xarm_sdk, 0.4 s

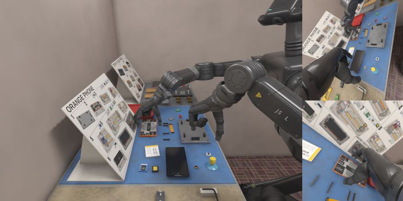R 624 116 43, 0 0 -100, 98 22 0, 86, tips 15 -3 125, 24 97 126, 7 97 126, -10 40 66, -21 39 60. L 381 335 152, 0 0 -100, -83 55 0, 49, tips 15 -3 124, 15 -90 125, 6 -44 74, -10 -40 66, -21 -39 60. Base. Camera 399 875 470, 25 -90 -37, -97 -25 -5
right.set_servo_cartesian([624.3, 116.2, 43.0, 179.9, 0.2, 102.5])
right.set_gripper_position(758)
right.move_thumb(15.3, -3.3, 124.7)
right.move_index(23.6, 97.4, 125.8)
right.move_middle(6.7, 97.2, 125.7)
right.move_ring(-9.8, 40.4, 65.8)
right.move_little(-21.4, 39.1, 59.5)
left.set_servo_cartesian([380.7, 334.7, 152.3, 179.8, -0.1, -123.4])
left.set_gripper_position(432)
left.move_thumb(15.3, -3.0, 124.1)
left.move_index(15.2, -90.1, 125.4)
left.move_middle(6.0, -43.5, 74.4)
left.move_ring(-9.9, -39.8, 66.2)
left.move_little(-21.4, -39.2, 59.6)
base.move(0.0, 0.0, 0.0)

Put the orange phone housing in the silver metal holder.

right.set_servo_cartesian([627.0, 109.4, 47.6, 179.9, 0.1, 102.4])
right.set_gripper_position(760)
right.move_thumb(15.4, -3.5, 124.6)
right.move_index(23.6, 97.6, 125.8)
right.move_middle(6.8, 97.4, 125.7)
right.move_ring(-9.8, 40.4, 65.5)
right.move_little(-21.0, 39.3, 59.4)
left.set_servo_cartesian([380.8, 334.5, 152.2, 179.8, -0.1, -123.4])
left.set_gripper_position(434)
left.move_thumb(15.3, -3.1, 124.1)
left.move_index(15.3, -90.3, 125.0)
left.move_middle(6.0, -43.8, 74.7)
left.move_little(-21.2, -39.3, 59.6)
